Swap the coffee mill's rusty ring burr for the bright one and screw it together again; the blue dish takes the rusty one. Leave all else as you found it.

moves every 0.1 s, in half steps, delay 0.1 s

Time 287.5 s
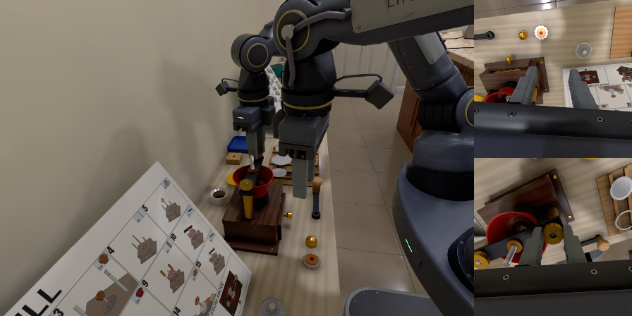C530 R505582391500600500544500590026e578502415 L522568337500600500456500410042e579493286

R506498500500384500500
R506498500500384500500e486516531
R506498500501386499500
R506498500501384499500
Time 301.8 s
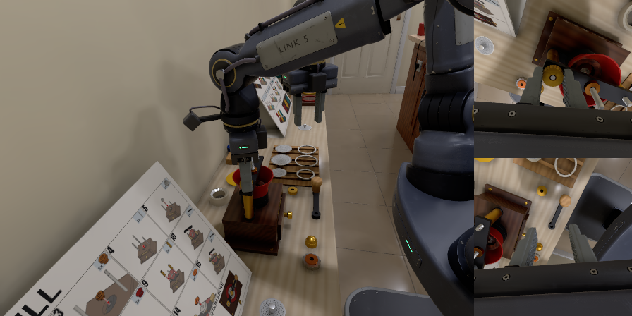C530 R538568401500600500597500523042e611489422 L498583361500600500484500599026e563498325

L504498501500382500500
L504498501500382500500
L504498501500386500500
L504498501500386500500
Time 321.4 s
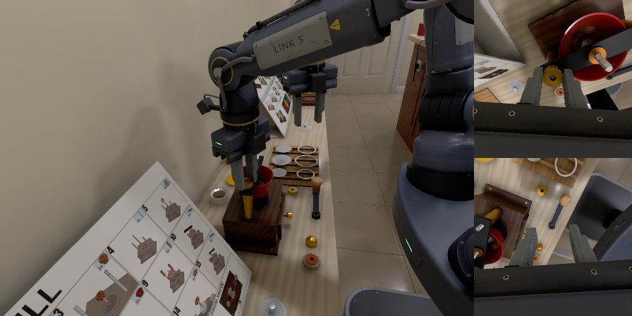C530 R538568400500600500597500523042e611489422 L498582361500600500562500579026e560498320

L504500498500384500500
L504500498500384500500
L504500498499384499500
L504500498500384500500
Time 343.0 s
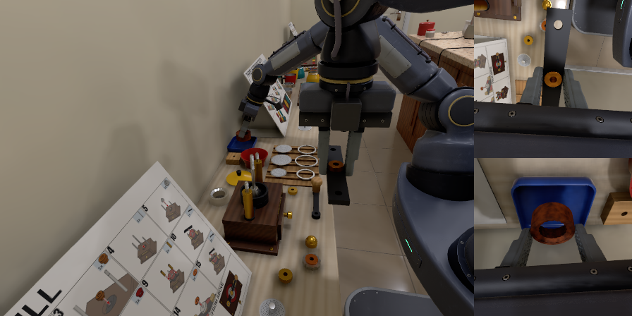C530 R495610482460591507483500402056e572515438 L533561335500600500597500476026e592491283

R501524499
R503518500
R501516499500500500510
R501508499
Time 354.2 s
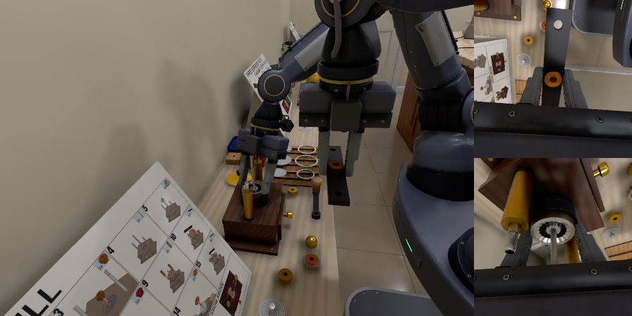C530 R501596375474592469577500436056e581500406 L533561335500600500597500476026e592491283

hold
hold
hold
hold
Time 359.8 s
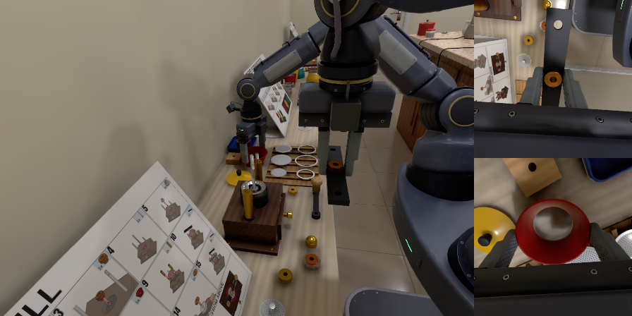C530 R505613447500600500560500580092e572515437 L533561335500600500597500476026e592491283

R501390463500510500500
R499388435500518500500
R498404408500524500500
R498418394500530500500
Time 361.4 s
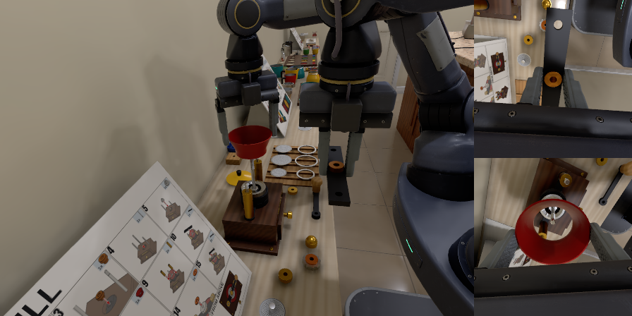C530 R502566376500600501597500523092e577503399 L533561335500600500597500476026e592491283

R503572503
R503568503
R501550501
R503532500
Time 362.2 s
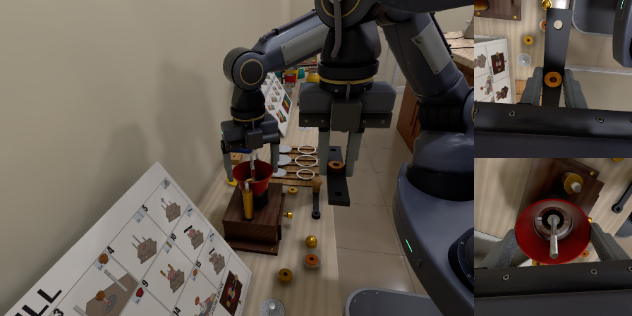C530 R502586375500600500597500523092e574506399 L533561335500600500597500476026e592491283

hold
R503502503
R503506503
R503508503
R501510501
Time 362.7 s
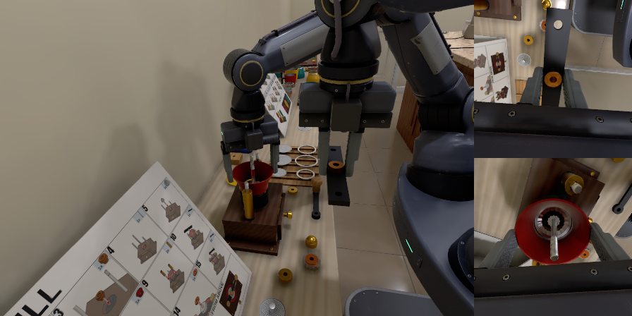C530 R502587376500600500597500523092e574506399 L533561335500600500597500476026e592491283

R501510501
R503508500
R503504500
hold
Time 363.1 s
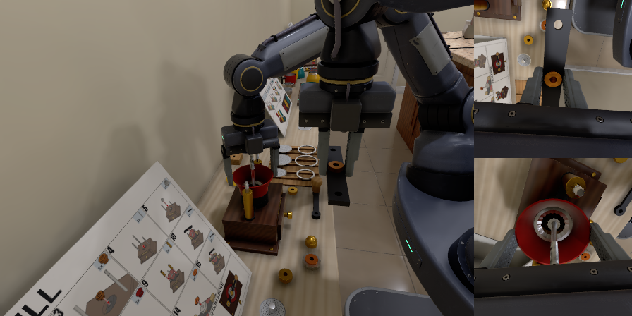C530 R502589376500600500597500523092e573506398 L533561335500600500597500476026e592491283

hold
R503500500500500500518
hold
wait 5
R501498501
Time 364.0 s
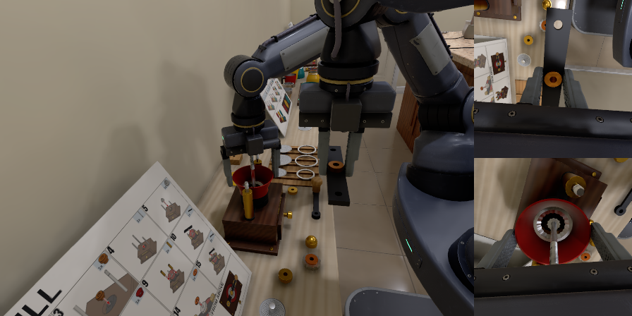C530 R502590375500600500597500523104e573506398 L533561335500600500597500476026e592491283

hold
hold
R501492501
R501478501
R501458501
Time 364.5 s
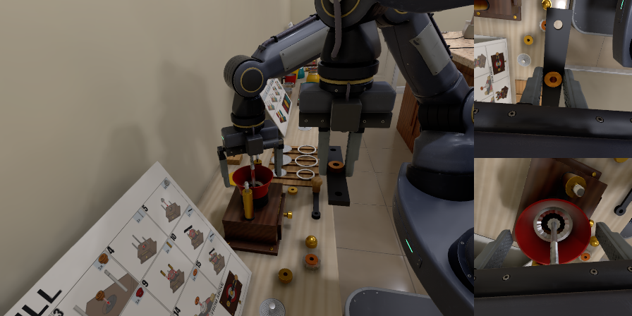C530 R502589376500600500597500523110e573506398 L533561335500600500597500476026e592491283

R503438500
R509422508500500500460
R521412519500502500460
R541432541500506500460
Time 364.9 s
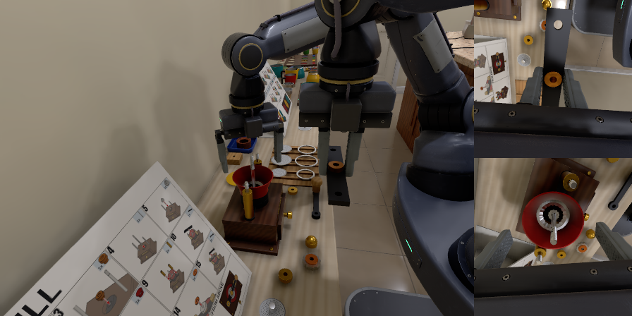C530 R502578376500600500597500523110e576504399 L533561335500600500597500476026e592491283

R565484565500508500500
R579532580500510500460
R585558585500510500460
R579576577500510500471
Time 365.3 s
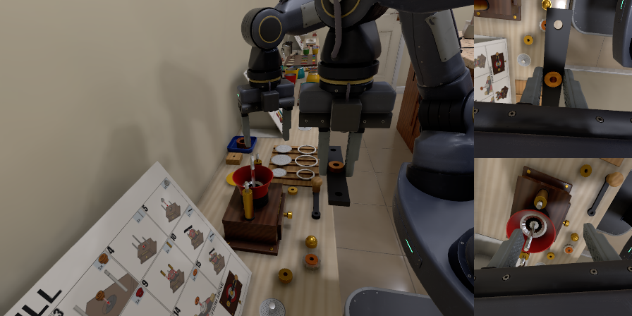C530 R514573388499600500598501517071e588496408 L533561335500600500597500476026e592491283

R567594567501508499500
R551606551501506499500 L498498506
R535612533 L491500513
R518602516500502500500e459520504 L479504530
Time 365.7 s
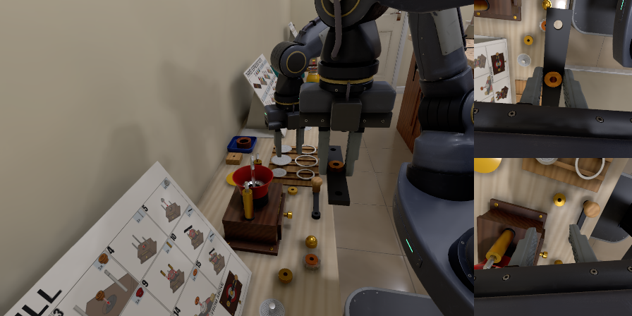C530 R526589400500600500599500512042e594493415 L533561335500600500597500476026e591490284

R509588508 L465506549
R503564503 L446508573
R503538500 L433512591
R503520500 L427516601
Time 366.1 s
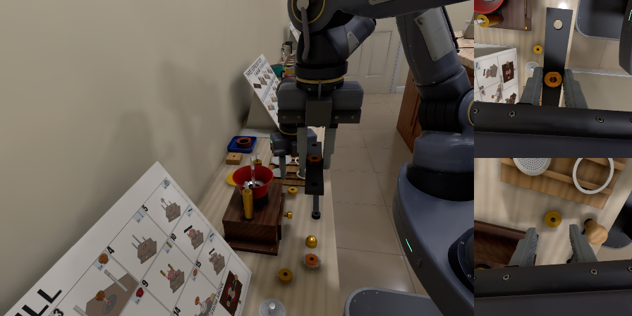C530 R530609404500600500599500511042e585498414 L527562343500600500597500476026e582490292

L424516601e420524597
L432514592
R501498499 L440512580
L453510562
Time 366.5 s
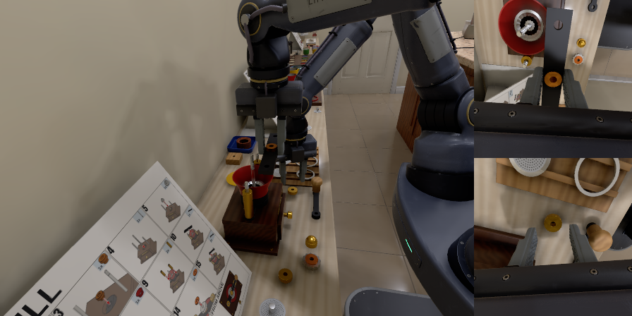C530 R530613404500600500599500511042e584498414 L510566365500600500597500476026e565495311

L465512546
L481516528
L494516510
L499512501
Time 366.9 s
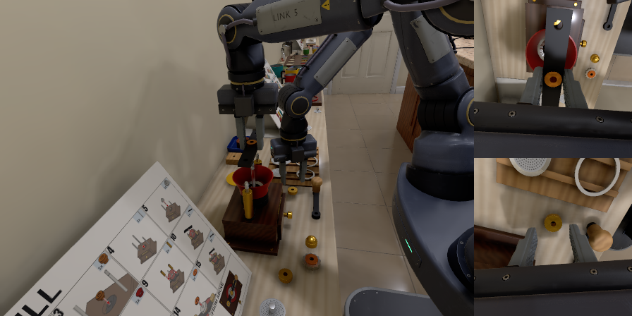C530 R530613404500600500599500511042e584498414 L503569375500600500597500476026e558500321

L501506499
hold
hold
hold
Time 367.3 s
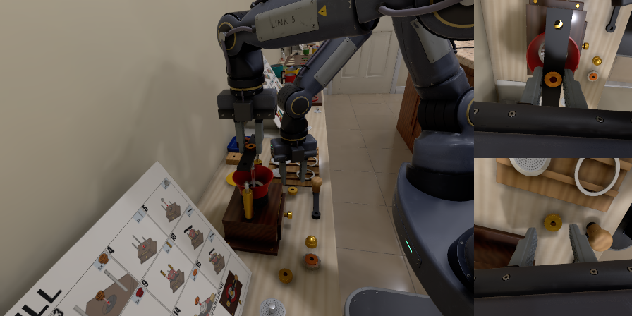C530 R530613404500600500599500511042e584498414 L502571376500600500597500476026e557500321

hold
hold
L501496499
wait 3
L501504499
L503508497
L504512498
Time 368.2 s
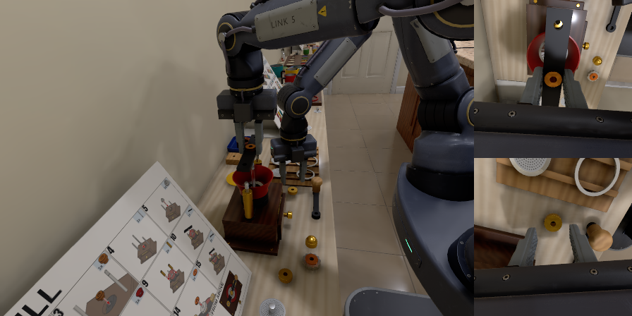C530 R530613404500600500599500511042e584498414 L502572376500600500597500476026e557500321

L503508500
hold
L501500499
hold
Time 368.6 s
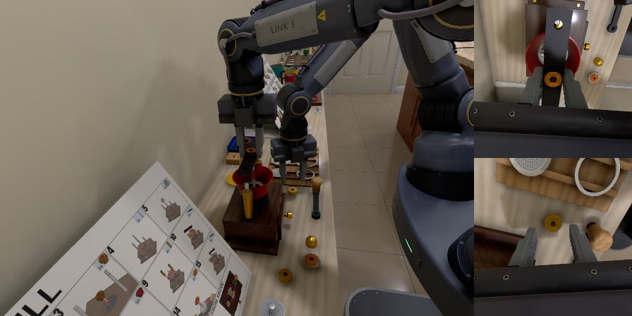C530 R530613404500600500599500511042e584499414 L502574376500600500597500476026e557501321

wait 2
L503502500
L503506500
L501508499
L501508499
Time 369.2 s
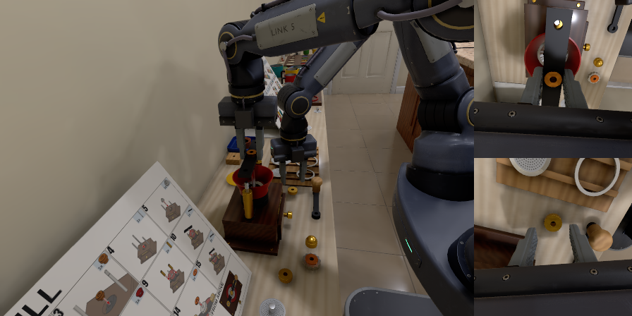C530 R530613404500600500599500511042e584499414 L502575376500600500597500476026e557501321

L501510499
L503510500
L503508500
L503508500
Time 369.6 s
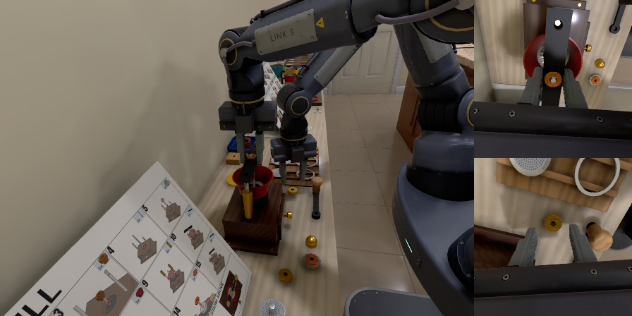C530 R530613404500600500599500511042e584499414 L502578376500600500597500476026e556501321

L501510499
L500510500
L501508499
L503508500
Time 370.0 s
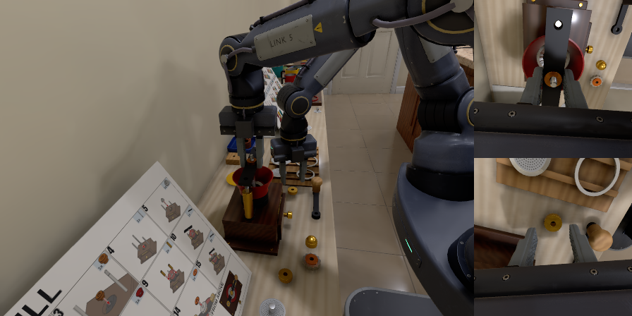C530 R530613403500600500599500511042e584498414 L502580376500600500597500476026e556502321

L503508500
L503510500
L503510500
L503510500
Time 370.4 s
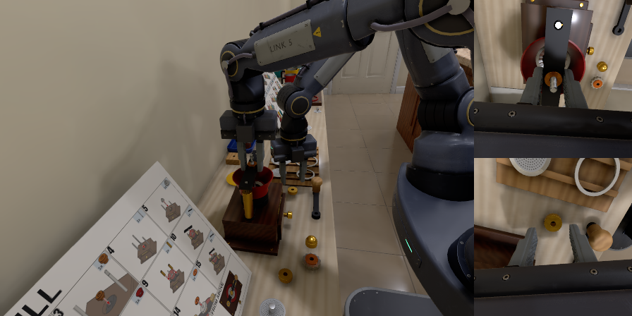C530 R530613404500600500599500511042e584498414 L502583376500600500597500476026e555502322

L501508499
L501508499
L501508499
L501508499
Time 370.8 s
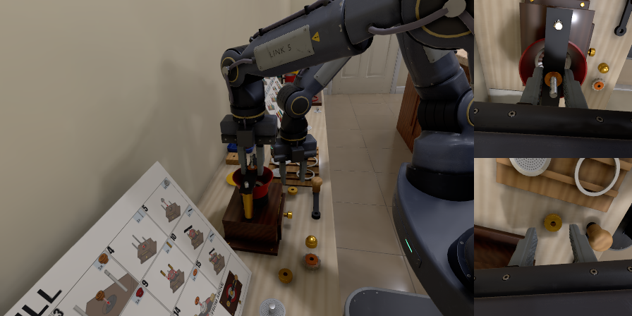C530 R530613403500600500599500511042e584498414 L502585376500600500597500476026e555502322

hold
hold
hold
R503508500
R503520500
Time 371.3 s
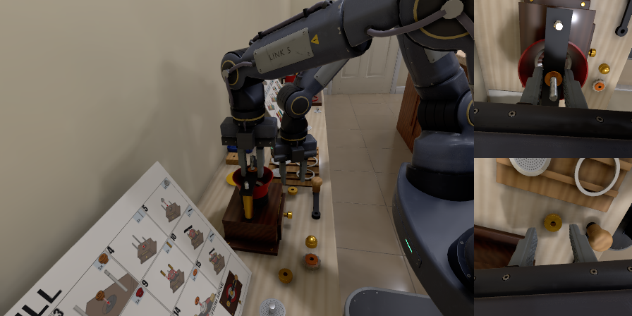C530 R530613404500600500599500511042e584498414 L502586376500600500597500476026e554503322

R500532500
R500538500
R503532500
R503520500
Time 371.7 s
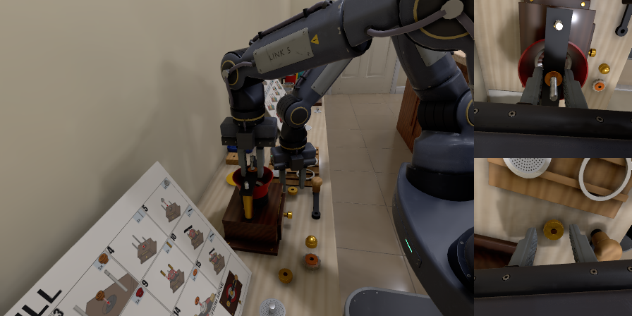C530 R529620404500600500599500511042e580501413 L502586376500600500597500476026e554503322

R501508499
hold
hold
R503498500500500500475 L503500500500500500518
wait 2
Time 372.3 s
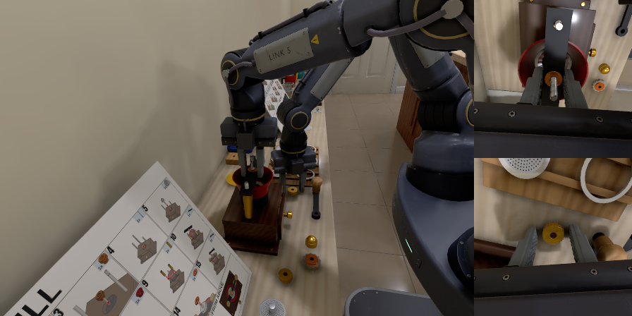C530 R530622403500600500599500511042e578502413 L502586376500600500597500476026e554503322

hold
hold
hold
hold
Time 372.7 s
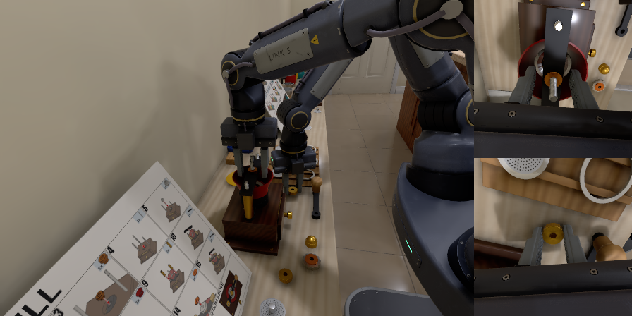C530 R530622404500600500599500511026e578502413 L502586376500600500597500476044e554503322

L501498499
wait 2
R501486499 L501484499
R501472499500494500500 L503468500500498500500
R500464500500476500500 L504448498500488500500
R501464501500456500500 L505438494500474500500
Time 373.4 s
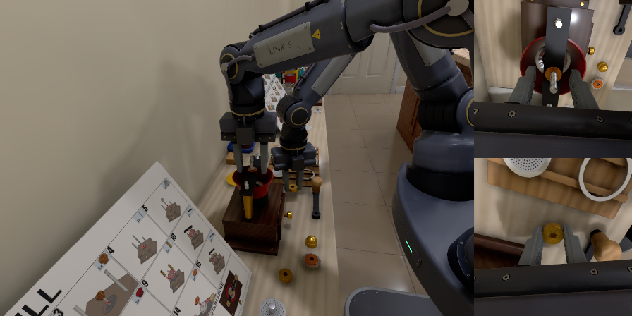C530 R530619403500600500599500514026e580501413 L502582375500600500597500478044e555502322

R503458500500432500500 L508440475500448500500
R501452499500414500500 L515454452500424500500
R500450500500404500500 L525486429500408500500
R500450500500402500500 L529518413500404500500
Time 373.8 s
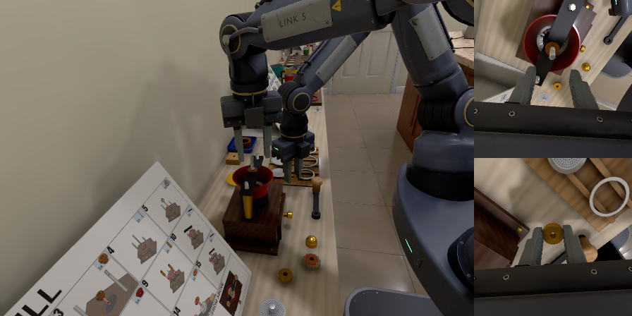C530 R530610403500600500579500561026e585499419 L504571369500600500598500519044e560498318

R501448499500398500500 L532544397500398500500
R500450497500400500500 L534558394500400500500
R496452496500400500500 L534574402500408500500
R493454493500400500500 L529588413500418500500
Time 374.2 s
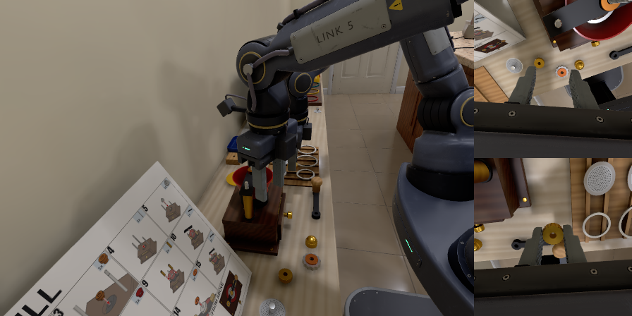C530 R529599403499600500519500598026e590497426 L510582348499600500561500579044e569493308

R487454491500398500500 L524602433499438499500e492502506
R482458487501398499500 L517606456500460500500
R478462483501398499500 L509594478500480500500
R475464480500398500500 L504578490500492500500
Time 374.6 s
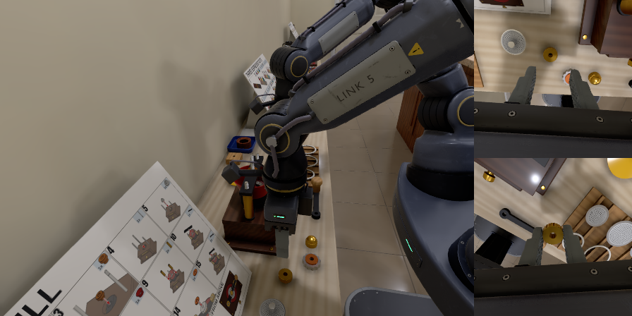C530 R526590401500600500448500586026e591498430 L514603336500600500526500597044e569493308

R473462479500400500500 L501550499500498500500
R472462478500398500500 L503530500
R473464479500400500500 L503512500
R473466479500400500500 L503504500
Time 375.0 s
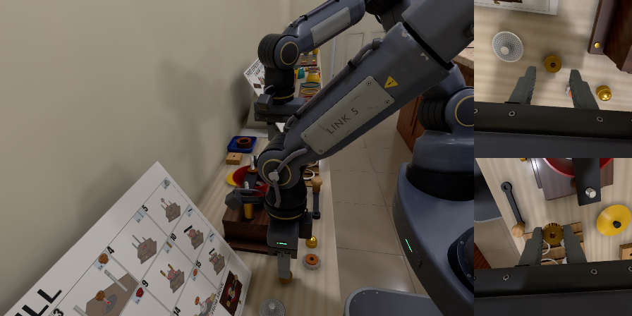C530 R520583397500600500404500529026e587501431 L514613335500600500524500597044e562496312

R472464481499400501500
R473466479499400501500
R473470482500400500500
R476478482500400500500
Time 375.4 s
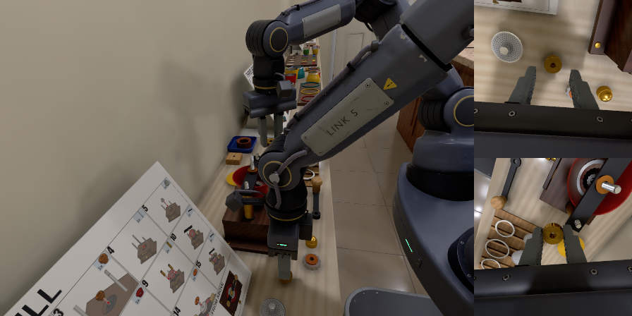C530 R514576393500600500409500459026e581504432 L514613335500600500524500597044e562496312

R481490486500404500500
R488500489500412500500
R493508493500424500500
R496512496499442501500
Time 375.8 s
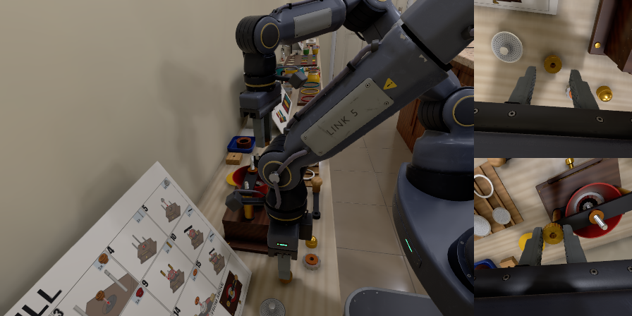C530 R510574390501600500454501411026e576509432 L514613335500600500524500597044e562496312

R499512499499460501500
R503508500500476500500e492512509
R503504500500488500500
hold
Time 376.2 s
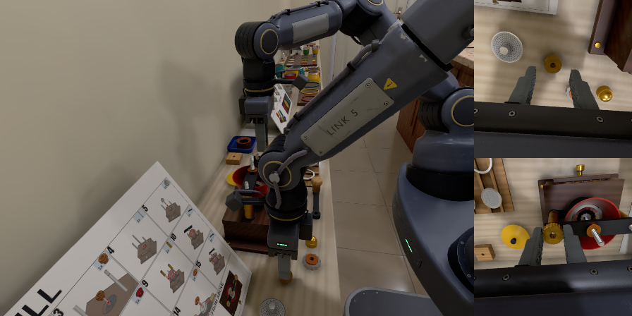C530 R509577390500600500478500402026e574511434 L514613335500600500524500597044e562496312

hold
R494502500
R487506502
R483508504
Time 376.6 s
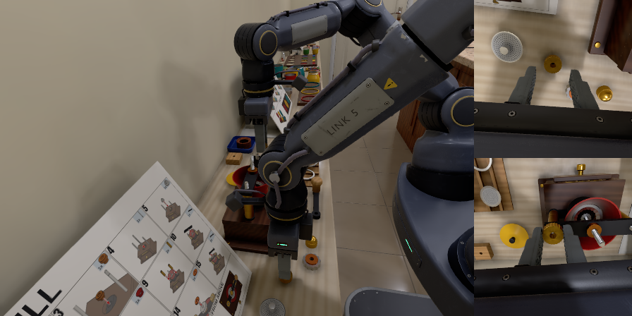C530 R508578390500600500479500402026e573512434 L514613335500600500524500597044e562496312

R485510502
R493510502
R499508501
R501504501
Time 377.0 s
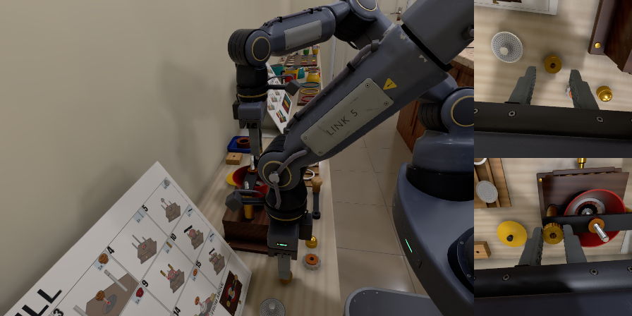C530 R506580391501600500479500402026e571514433 L514613335500600500524500597044e562496312

hold
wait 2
R501502499
R501506499
R503508500
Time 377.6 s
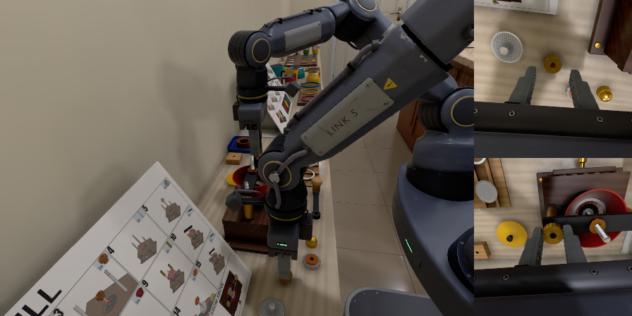C530 R505580391500600500479500402026e571514433 L514613335500600500524500597044e562496312

R503508500500508500500
R501504501500546500500
R500500500500586500500
R500502500500610500500
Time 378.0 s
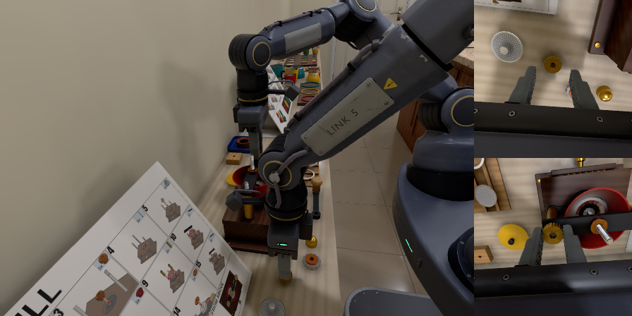C530 R506582391500600500467500405026e571514433 L514613335500600500524500597044e562496312

R500502500500612500500
R500500500501616501500
R500500500501616501500
R500500500500616500500
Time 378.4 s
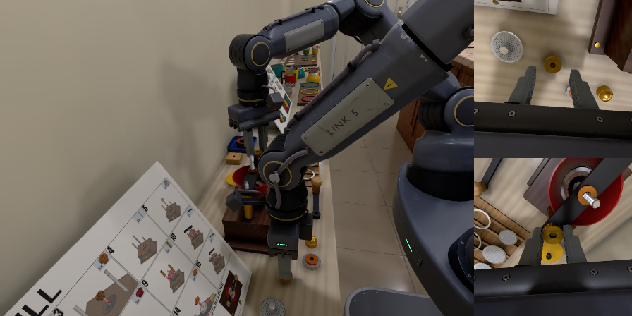C530 R506582391500600500410500456026e573510429 L514613335500600500524500597044e562497312

R500500500500616500500
R500500500500616500500
R500500500500616500500
R500500500500614500500
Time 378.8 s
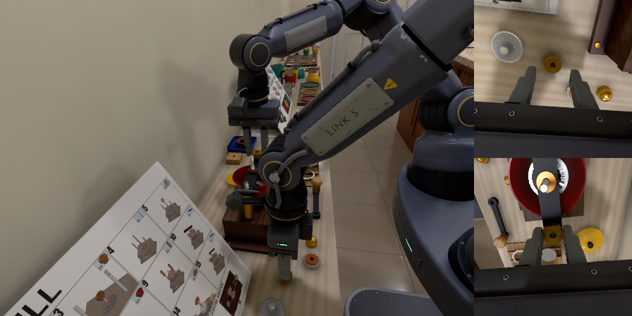C530 R506582391500600500407500536026e575507424 L514613335500600500524500597044e562497312

R500500500500616500500
R500500500500616500500e503492481
R500500500500616500500
R500500500500616500500
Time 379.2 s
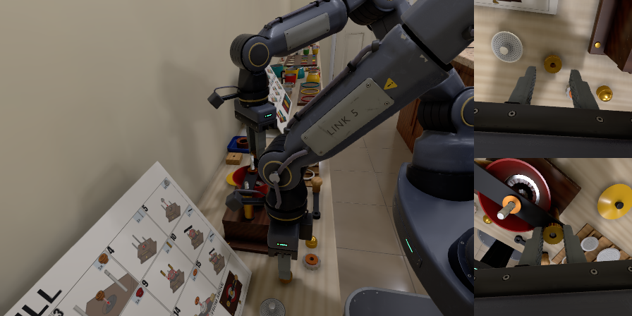C530 R506582391500600500462500593026e576505420 L514613335500600500524500597044e562496312

R500500500500612500500
R500500500500616500500
R500500500500614500500
R500500500500614500500
